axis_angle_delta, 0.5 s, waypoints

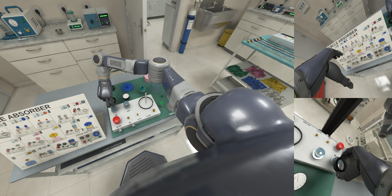R 503 -17 129, 4 12 -99, -94 33 0, 50, tips 15 14 124, 24 79 126, 6 79 125, -10 42 56, -22 42 51. L 319 371 309, 0 0 -100, -100 0 0, 96, tips 15 12 123, 21 -106 124, 4 -106 125, -13 -107 122, -28 -104 102. Base. Head -30 54. Camera 97 -35 629, 51 -30 -81, -50 -86 0

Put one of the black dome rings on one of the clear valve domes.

right position: -2.4 0.4 -1.0; rotation: -0.02 0.04 1.00 13.0; gripper: 3.5; thumb: 0.1 1.3 -0.2; index: -0.1 -0.8 -0.1; middle: 0.0 -0.6 -0.1; ring: 0.0 0.0 0.0; little: 0.1 -0.1 0.1
left position: 0.0 0.0 0.0; rotation: 0.60 -0.80 -0.07 0.1
base: 0.0 0.0 0.0
